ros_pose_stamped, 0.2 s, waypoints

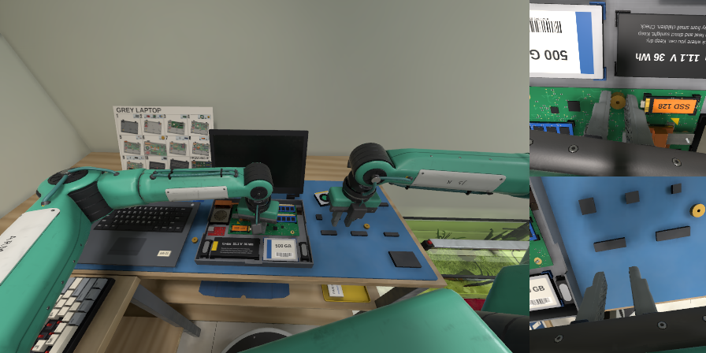R 375 -302 899, 0 0 -100, -25 -97 0, 27. L 447 -75 832, 0 0 -100, 40 92 0, 17. Base. Camera 136 -21 1334, 73 -17 -66, -23 -97 0
right_pose: {position: {x: 0.3747, y: -0.3016, z: 0.8990}, orientation: {x: -0.992, y: 0.128, z: -0.002, w: 0.001}}
right_gripper: {position: 0.0265}
left_pose: {position: {x: 0.4474, y: -0.0745, z: 0.8322}, orientation: {x: 0.205, y: 0.979, z: 0.001, w: 0.000}}
left_gripper: {position: 0.0168}
base: {forward: 0.0000, left: 0.0000, turn_left: 0.000}

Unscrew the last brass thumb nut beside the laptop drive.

right_pose: {position: {x: 0.3747, y: -0.3016, z: 0.8991}, orientation: {x: -0.992, y: 0.128, z: -0.002, w: 0.001}}
left_pose: {position: {x: 0.4474, y: -0.0743, z: 0.8322}, orientation: {x: -0.010, y: 1.000, z: -0.001, w: -0.001}}
left_gripper: {position: 0.0000}
